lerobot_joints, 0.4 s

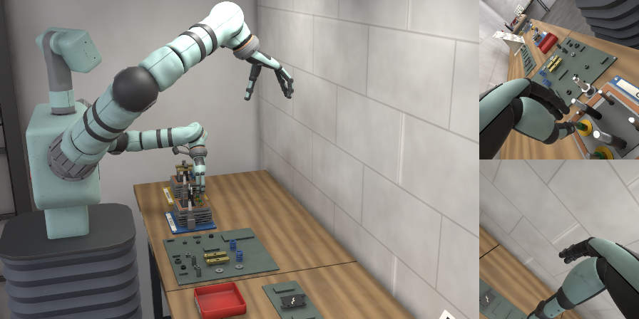R joints 130 79 -96 89 -106 95 -172, 483 -282 1465, 0 0 -100, 100 0 0, 81, tips 13 -10 103, 18 89 104, 3 90 105. L joints 21 56 -16 86 127 -103 -44, 408 345 1009, 0 -1 -100, -2 100 -1, 12, tips 13 -27 104, 20 -52 105, 6 -53 105. Torso joints 405. Base. Camera 86 -1640 1756, 22 93 -30, 97 -24 -3
{"right_j1.pos": 130.0, "right_j2.pos": 78.9, "right_j3.pos": -95.7, "right_j4.pos": 88.7, "right_j5.pos": -105.7, "right_j6.pos": 94.8, "right_j7.pos": -172.5, "right_grip.pos": 100, "right_thumb_x.pos": 12.6, "right_thumb_y.pos": -10.3, "right_thumb_z.pos": 103.3, "right_index_x.pos": 17.8, "right_index_y.pos": 89.0, "right_index_z.pos": 104.3, "right_middle_x.pos": 3.4, "right_middle_y.pos": 89.6, "right_middle_z.pos": 105.3, "left_j1.pos": 21.4, "left_j2.pos": 55.9, "left_j3.pos": -15.6, "left_j4.pos": 86.4, "left_j5.pos": 127.2, "left_j6.pos": -103.4, "left_j7.pos": -44.3, "left_grip.pos": 15, "left_thumb_x.pos": 12.9, "left_thumb_y.pos": -27.3, "left_thumb_z.pos": 104.1, "left_index_x.pos": 20.0, "left_index_y.pos": -51.6, "left_index_z.pos": 105.1, "left_middle_x.pos": 5.5, "left_middle_y.pos": -52.9, "left_middle_z.pos": 105.1, "t1.pos": 404.7, "forward.pos": 0.0, "left.pos": 0.0, "turn_left.pos": 0.0}

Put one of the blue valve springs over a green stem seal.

{"right_j1.pos": 129.9, "right_j2.pos": 78.9, "right_j3.pos": -95.7, "right_j4.pos": 88.8, "right_j5.pos": -105.7, "right_j6.pos": 94.8, "right_j7.pos": -172.4, "right_grip.pos": 100, "right_thumb_x.pos": 12.6, "right_thumb_y.pos": -10.3, "right_thumb_z.pos": 103.3, "right_index_x.pos": 17.8, "right_index_y.pos": 89.0, "right_index_z.pos": 104.3, "right_middle_x.pos": 3.4, "right_middle_y.pos": 89.6, "right_middle_z.pos": 105.3, "left_j1.pos": 21.3, "left_j2.pos": 55.9, "left_j3.pos": -15.5, "left_j4.pos": 86.3, "left_j5.pos": 127.3, "left_j6.pos": -103.5, "left_j7.pos": -44.4, "left_grip.pos": 26, "left_thumb_x.pos": 12.7, "left_thumb_y.pos": -22.1, "left_thumb_z.pos": 104.8, "left_index_x.pos": 19.6, "left_index_y.pos": -55.6, "left_index_z.pos": 105.0, "left_middle_x.pos": 5.0, "left_middle_y.pos": -56.1, "left_middle_z.pos": 105.7, "t1.pos": 404.8, "forward.pos": 0.0, "left.pos": -0.1, "turn_left.pos": 0.0}
